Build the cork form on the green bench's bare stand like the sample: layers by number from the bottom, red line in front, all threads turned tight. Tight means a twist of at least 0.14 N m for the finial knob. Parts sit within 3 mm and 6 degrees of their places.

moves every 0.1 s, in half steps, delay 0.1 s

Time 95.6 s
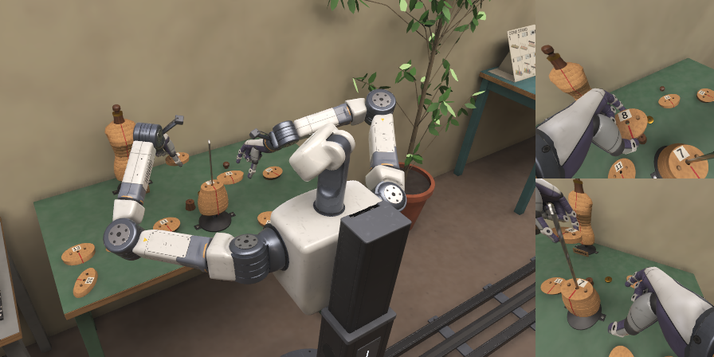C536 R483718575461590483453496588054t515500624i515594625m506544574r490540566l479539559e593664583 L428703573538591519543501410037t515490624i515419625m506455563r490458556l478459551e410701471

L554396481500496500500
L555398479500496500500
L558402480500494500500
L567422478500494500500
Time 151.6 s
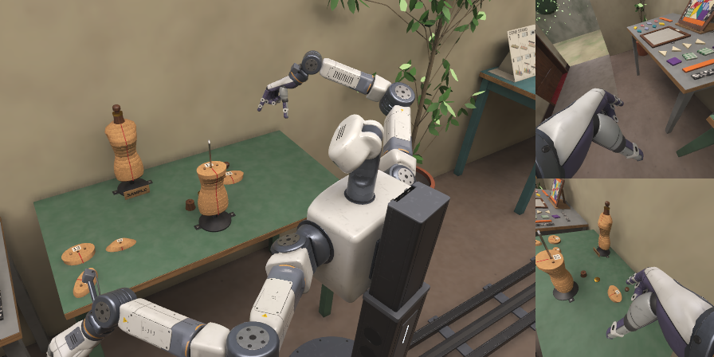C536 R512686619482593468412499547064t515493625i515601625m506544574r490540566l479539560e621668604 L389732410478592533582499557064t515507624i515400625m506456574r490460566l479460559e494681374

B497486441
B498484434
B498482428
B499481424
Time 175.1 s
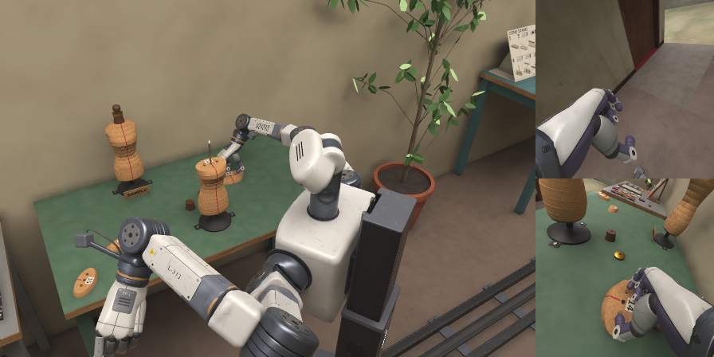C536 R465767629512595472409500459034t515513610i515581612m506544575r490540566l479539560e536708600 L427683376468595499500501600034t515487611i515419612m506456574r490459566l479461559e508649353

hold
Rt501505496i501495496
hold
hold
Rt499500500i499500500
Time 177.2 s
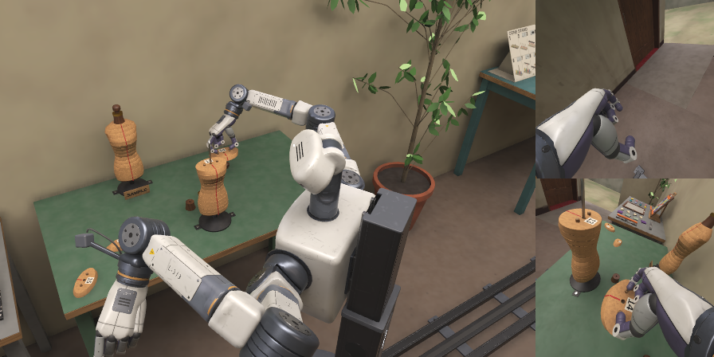C536 R461720606513595473411500455030t516516608i516578609m506545563r490542556l478541551e550687603 L427683376468595499500501600034t515487611i515419612m506456574r490459566l479461559e508649353

R493406442
R491404441500496500500e490458490
R493404442e489456489
R493404442e484456487
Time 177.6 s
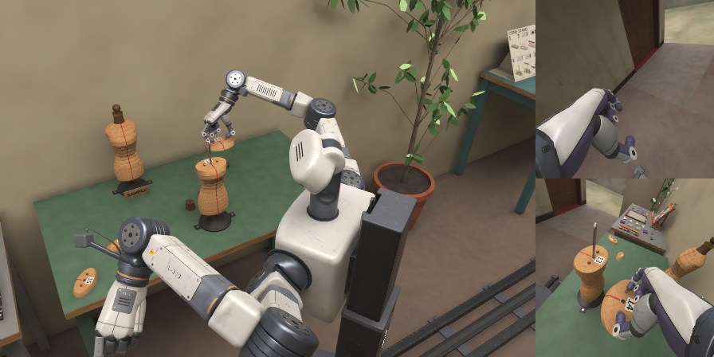C536 R460700594514595473412500453030t516516608i516578609m506545563r490543556l478542551e548679601 L427683376468595498500501600034t515487611i515419612m506456574r490459566l479461559e508649353

R493406442497498500500e480458485
R491404441497496500500e475454481
R490408439500496500500e473454478
R489414432500496500500e474456477
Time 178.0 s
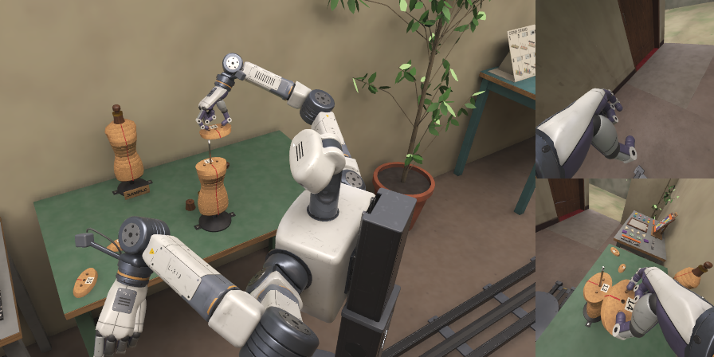C536 R458681582515595473412500452030t516516608i516578609m506545563r490543556l478542551e544670597 L427683376468595498500501600034t515487611i515419612m506456574r490459566l479461559e508649353

R489440425500496500500e479466481
R490476419500496500500
R491510428500496500500
R493526447
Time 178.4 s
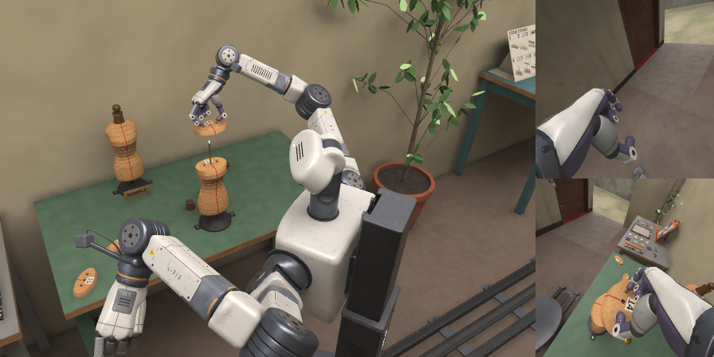C536 R456675565516595474414500449030t516516608i516578609m506545563r490543556l478542551e541666595 L427683376468595499500501600034t515487611i515419612m506456574r490459566l479461559e508649353

R496524472
R499512488
hold
hold
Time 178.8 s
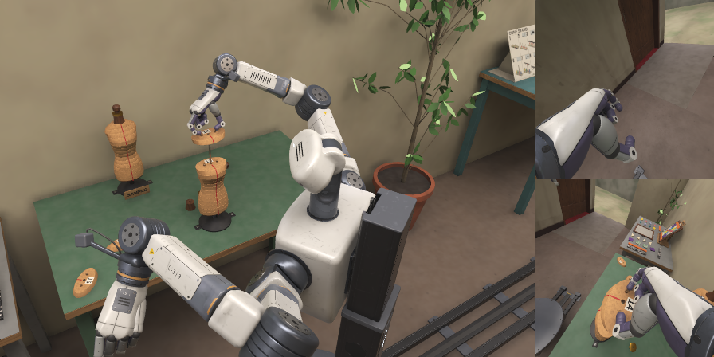C536 R456678563516595474414500449030t516516608i516578609m506545563r490543556l478542551e541667595 L427683376468595499500501600034t515487611i515419612m506456574r490459566l479461559e508649353

hold
R500504503
R501506504
R501508504
R500510503
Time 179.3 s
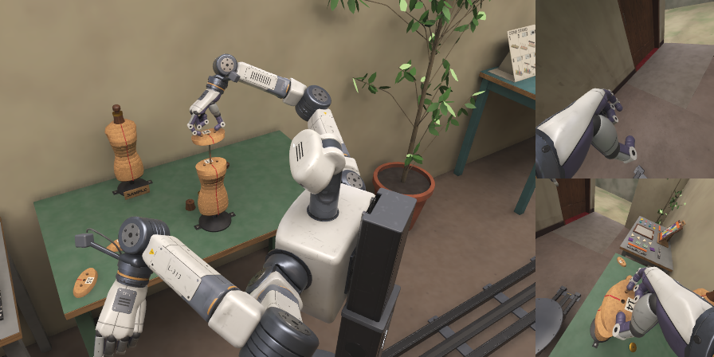C536 R456679563516595474414500449030t516516608i516578609m506545563r490543556l478542551e541667596 L427683376468595499500501600034t515487611i515419612m506456574r490459566l479461559e508649353

R500512500
R500510500
R500510500
R500510500
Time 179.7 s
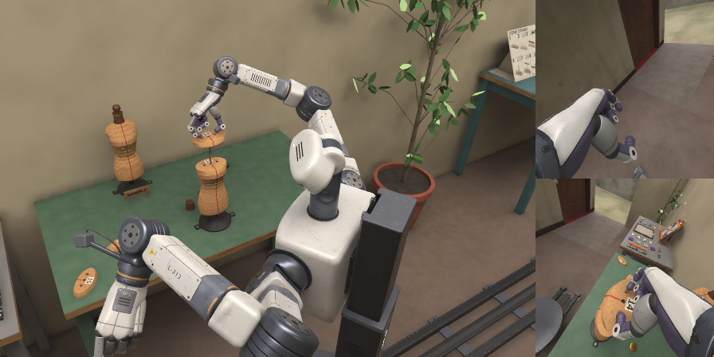C536 R455681563516595474414500449030t516516608i516578609m506545563r490543556l478542551e542668596 L427683376468595499500501600034t515487611i515419612m506456574r490459566l479461559e508649353

R500508500
hold
hold
hold
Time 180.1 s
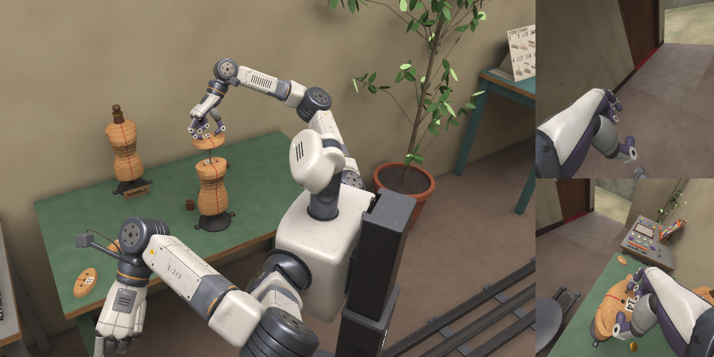C536 R455682563516595474414500449030t516516608i516578609m506545563r490543556l478542551e542669597 L427683376468595499500501600034t515487611i515419612m506456574r490459566l479461559e508649353

R500520500
R500544500e512514509
R500566500e514522512
R500572500e517524512
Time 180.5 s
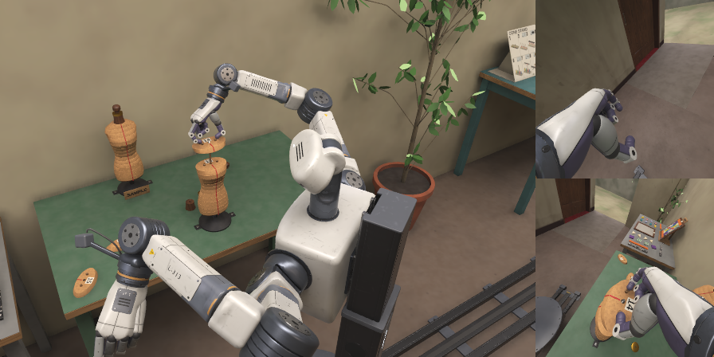C536 R455691563516595474414500449030t516516608i516578609m506545563r490543556l478542551e544671598 L427683376468595499500501600034t515487611i515419612m506456574r490459566l479461559e508649353

R500568500
R500552500
R500534500
R500520500
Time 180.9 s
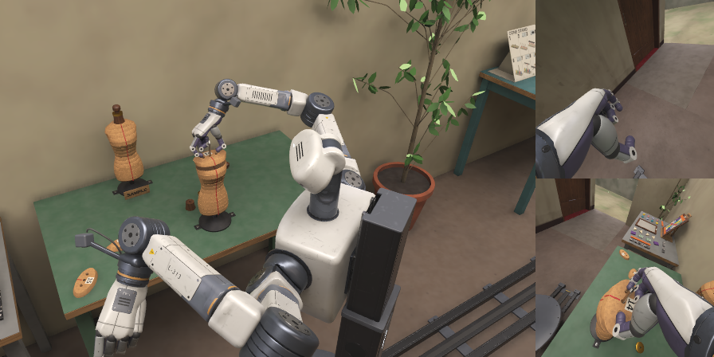C536 R455701563516595474414500449030t516516608i516578609m506545563r490543556l478542551e545676600 L427683376468595499500501600034t515487611i515419612m506456574r490459566l479461559e508649353

R500514500
R500514500
R500510500
hold
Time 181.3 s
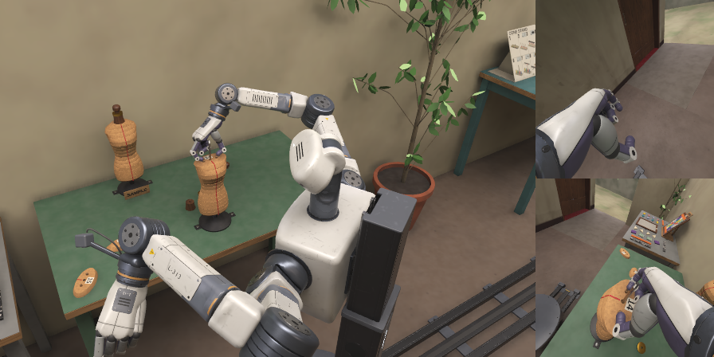C536 R455703563516595473414500449030t516516608i516578609m506545563r490543556l478542551e546677600 L427683376468595499500501600034t515487611i515419612m506456574r490459566l479461559e508649353

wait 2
L499504506503506498500
L498508514505516493500
L497512525509526488500e498508494
L497516535512536483500e498508494
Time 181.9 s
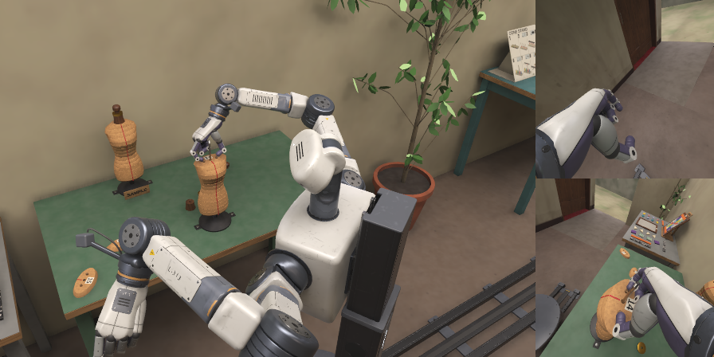C536 R455703563516595473414500449030t516516608i516578609m506545563r490543556l478542551e546677600 L427685379472596505509498600034t515487611i515419612m506456574r490459566l479461559e507650351

L499518547515548480500e495514491
L500518558519560479500e493522485
L501514566521570481500e492526483
L506508572520578484500e489528483
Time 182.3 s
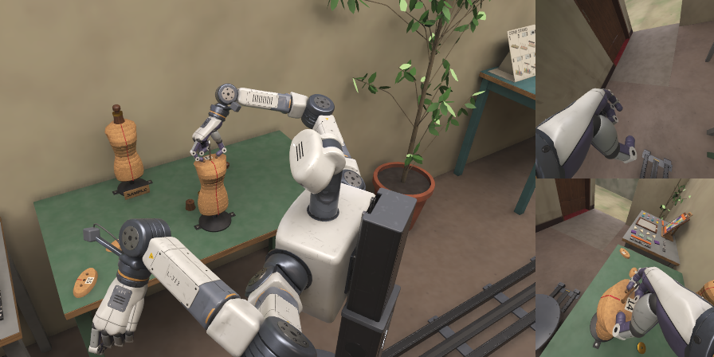C536 R455703563516595473414500449030t516516608i516578609m506545563r490543556l478542551e546677600 L428688389489597521540485590034t515487611i515419612m506456574r490459566l479461559e506654349

L510502577521584488500e489530483
L512496580521588494500e489530483
L514488578521590501500e486532483
L517480576522588508500e486532483
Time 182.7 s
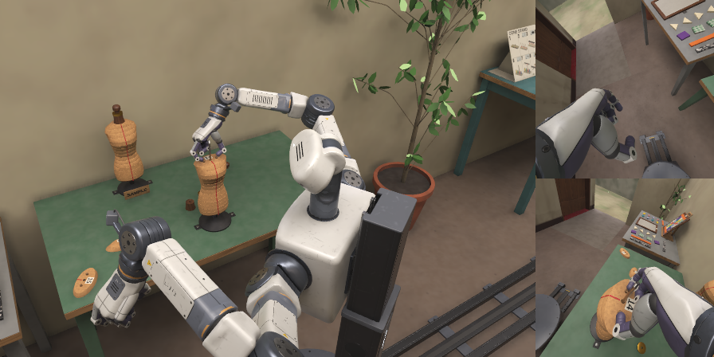C536 R455703563516595473414500449030t516516608i516578609m506545563r490543556l478542551e546677600 L431688405513593533581471550034t515487611i515419612m506456574r490459566l479461559e503659346

L519474569521584514500e488532484
L520470561521578519500e487530487
L518468555519570524500e487530487
Rt501505499i500495498 L517468548517562525500e487526490
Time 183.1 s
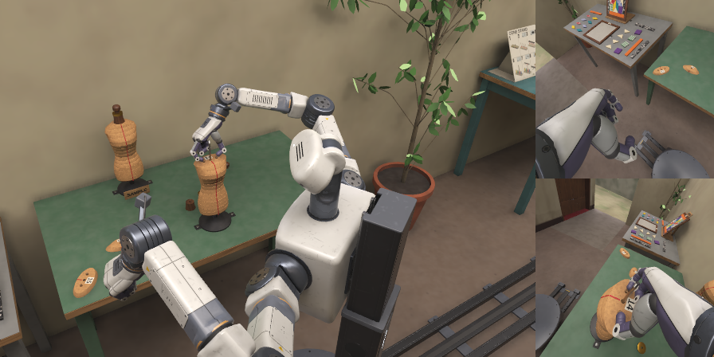C536 R455703563516595474414500449030t516516608i516578609m506545563r490543556l478542551e546677600 L436682420524591535597480487034t515487611i515419612m506456574r490459566l479461559e501665343

L515472539516554523500e488522491
L512474531513544520500e491518492
L510480523511532517500e493514495
L507486515507520512500e495512497
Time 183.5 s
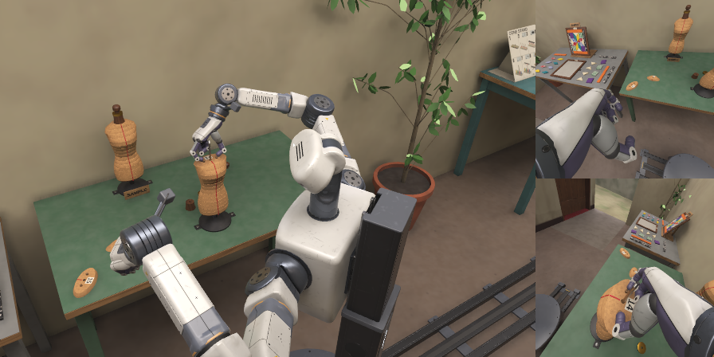C536 R455703563516595474414500449030t516516608i516578609m506545563r490543556l478542551e546677600 L438677427522591536590496456034t515487611i515419612m506456574r490459566l479461559e498668342

L503492508505510506500e499506498
L500496503502504503500
hold
hold
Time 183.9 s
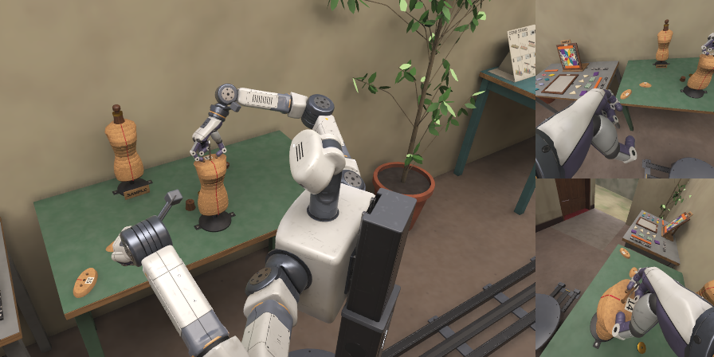C536 R455703563516595474414500449030t516516608i516578609m506545563r490543556l478542551e546677600 L439675428520591537587500451034t515487611i515419612m506456574r490459566l479461559e498669342

hold
Rt500503500i500497500
Rt500501500i500499500
Rt500498503i500502503
R500500500
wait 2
R500498500
R498490504i499500500
R493476511
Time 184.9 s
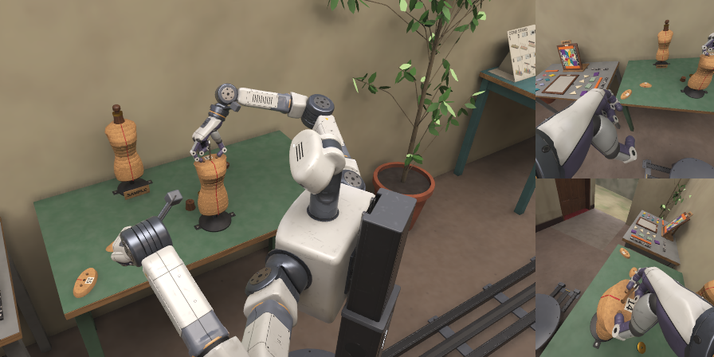C536 R455702563516595474414500449033t516514611i516580612m506545563r490543556l478542551e546677600 L439676428520591537587500452034t515487611i515419612m506456574r490459566l479461559e498669342

R486460521t499499500m500499503r500498502l500499502
R483454536500502500500i500501500m500499507r500499504l501497503
R487456558500508500500m500498507r500498507l500498505
R501468573500516500500t499499500m500500506l500499503e509486498
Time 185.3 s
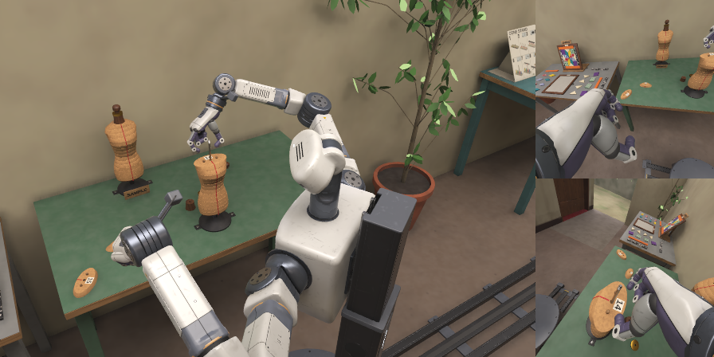C536 R453694571515595473413500451033t516513611i515581612m506543569r490541560l479539554e542675599 L438676428520591537587500452034t515487611i515419612m506456574r490459566l479461559e498669342

R528480577500526500500m500500505r500500504l500500502e546494507
R550490570500532500500r500500502l501500502e574504513
R558494561500534500500r500500502
R551496552500530500500
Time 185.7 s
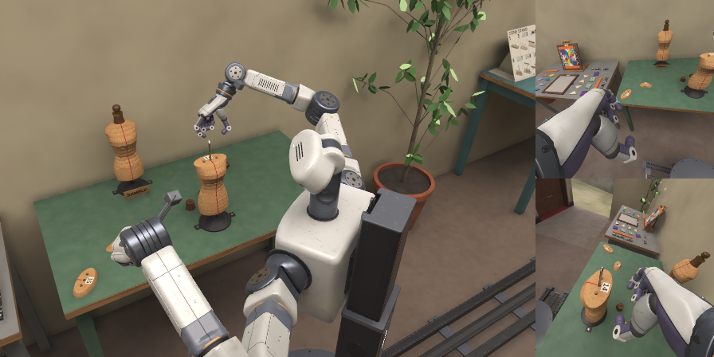C536 R460691585509595470405500469034t515513611i515581611m506543574r490541564l479539557e554675600 L439676428520591537587500452034t515487611i515419612m506456574r490459566l479461559e498669342

R537498540500522500500m500500501r500500502l500500502
R521498527500514500500r500499501
R510498513
R502498503502502499500
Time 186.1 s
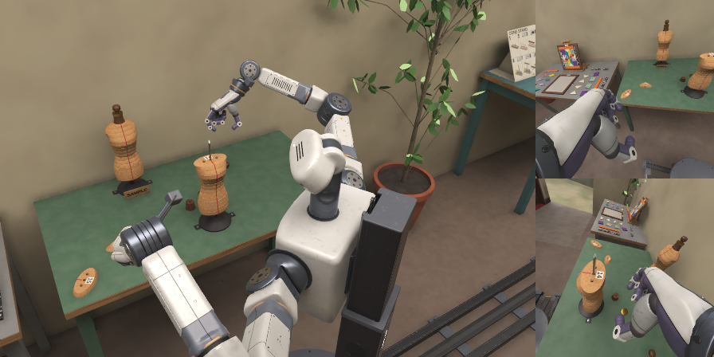C536 R466691591506595469402500481034t515513611i515581611m506543574r490540566l479539559e561677601 L439676428520591537587500452034t515487611i515419612m506456574r490459566l479461559e498669342

hold
hold
hold
B503505502
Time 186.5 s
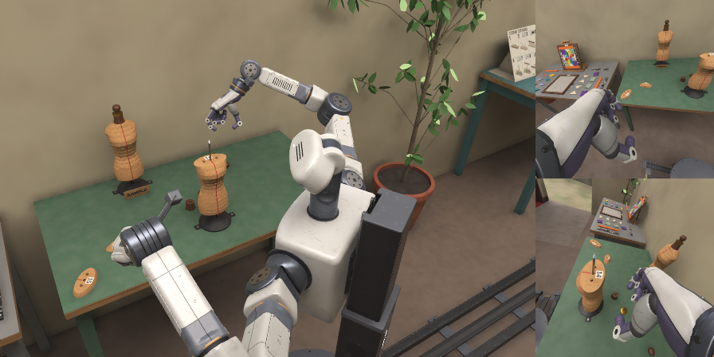C536 R466691591506595470402500481034t515513611i515581611m506543574r490540566l479539559e560676601 L439676428520591537587500452034t515487611i515419612m506456574r490459566l479461559e498669342

B509515507
B516528514
B523539520
R491500492 B529547524
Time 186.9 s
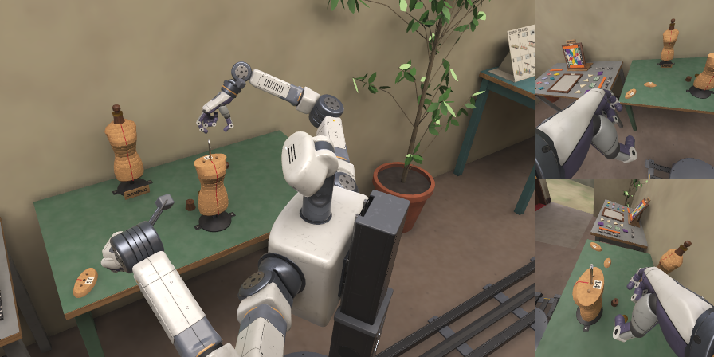C536 R451691582507595470403500477034t515513611i515581611m506543574r490540566l479539559e545676596 L430675418519591537589500455034t515487611i515419612m506456574r490459566l479461559e493669334

R495500497500500500500 B532551526
B533551527
R503500500 B533548526
B530542522
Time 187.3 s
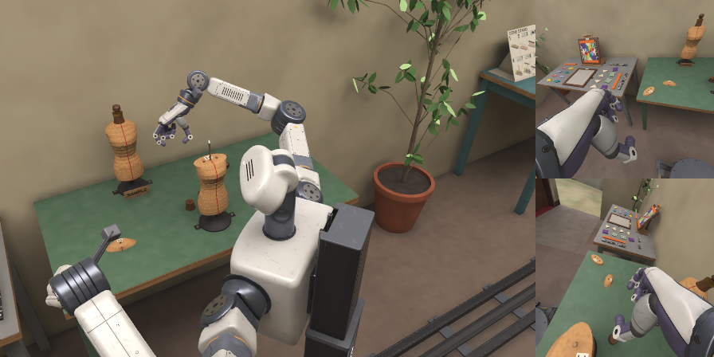C536 R415691558510595471405500469034t515513611i515581611m506543574r490540566l479539559e512676582 L409676394516591539593500463034t515487611i515419612m506456574r490459566l479461559e480669317

B524533518
B517521512
B508510506
R506500508
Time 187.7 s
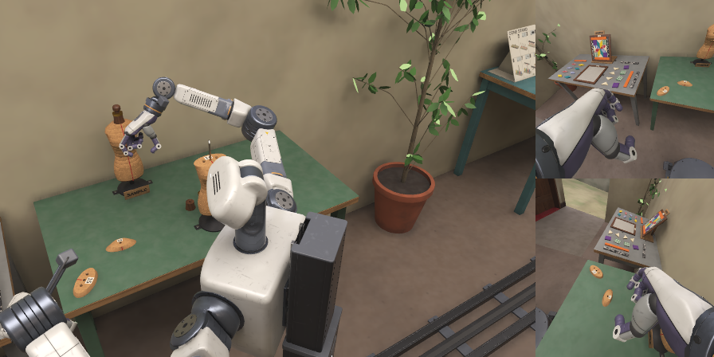C536 R403691550511595471406501466034t515513611i515581611m506543574r490540566l479539559e496676575 L401676385515590540594500465034t515487611i515419612m506456574r490459566l479461559e474669309

hold
hold
L497502500
hold
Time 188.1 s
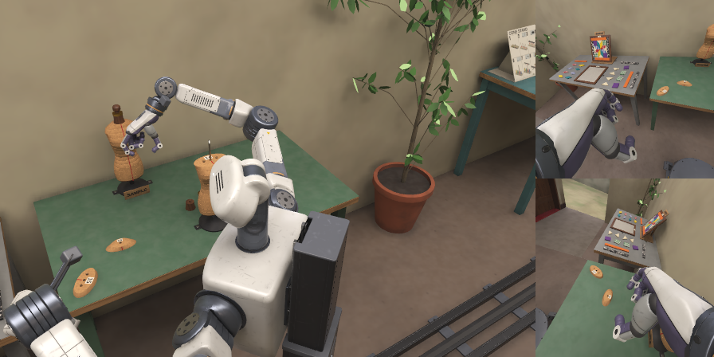C536 R404691551510595471406500466034t515513611i515581611m506543574r490540566l479539559e496676576 L402676386514591540594500465034t515487611i515419612m506456574r490459566l479461559e474669310

hold
hold
hold
hold
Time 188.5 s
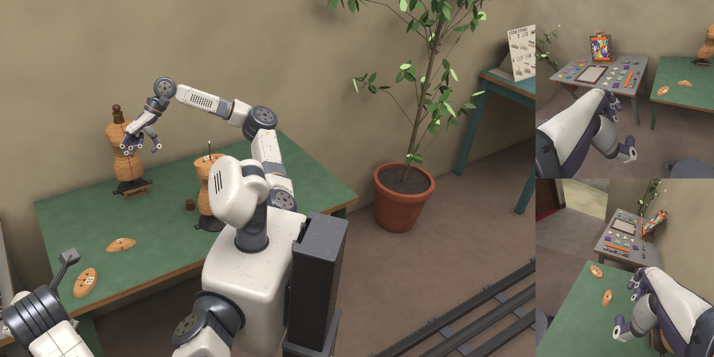C536 R404691551510595471406500466034t515513611i515581611m506543574r490540566l479539559e496676576 L402676386514591540594500465034t515487611i515419612m506456574r490459566l479461559e474669309

R493510491500508500500
R488520482501516502500
R483530472503526500500
R480536465503532500500
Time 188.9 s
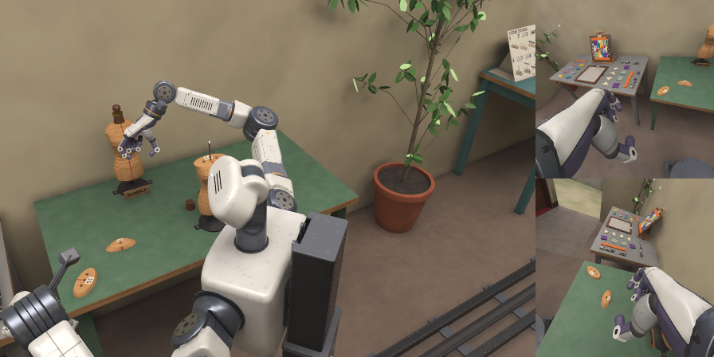C536 R402694547507595471403500476034t515513611i515581611m506543574r490540566l479539559e497677576 L402676386514591540594500465034t515487611i515419612m506456574r490459566l479461559e474669309

R475542459503536500500
R474544457503538500500
R471544457503540500500
R472544458501540502500e489482493
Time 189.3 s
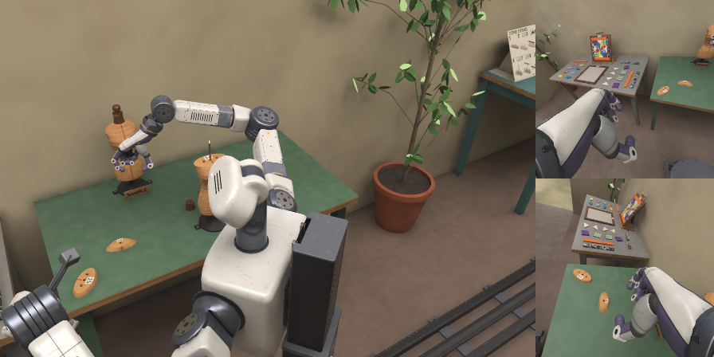C536 R395704538499596472400500505034t515513611i515581611m506543574r490540566l479539559e497677576 L402676386514591540594500465034t515487611i515419612m506456574r490459566l479461559e474669309

R472546455503540500500
R474544457503538500500
R472544455503538500500
R471544457503540500500
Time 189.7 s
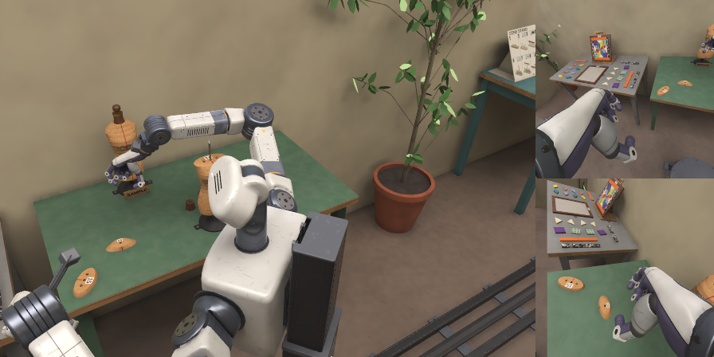C536 R389713529492596475405500532034t515513611i515581611m506543574r490540566l479539559e492672574 L402676386514591540594500465034t515487611i515419612m506456574r490459566l479461559e474669309

R471544457502540499500
R472544458502540499500
R472544455502540499500
R472544455502540499500
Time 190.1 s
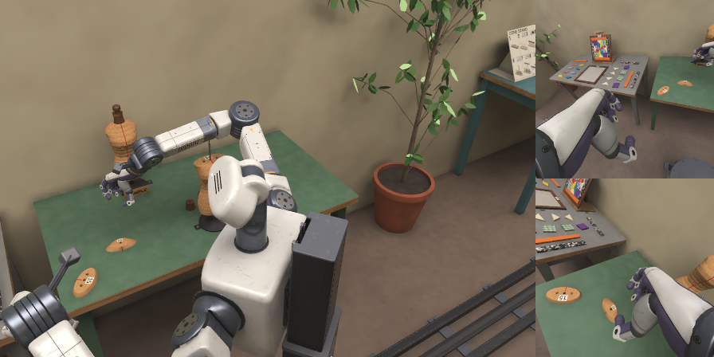C536 R383722521486597479417500556034t515513611i515581611m506543574r490540566l479539559e479668568 L402676386514591540594500465034t515487611i515419612m506456574r490459566l479461559e474669309

R474544457503540498500e422480452
R471546457503540498500e418482445
R471544457502538499500e418490442
R471544457502538499500
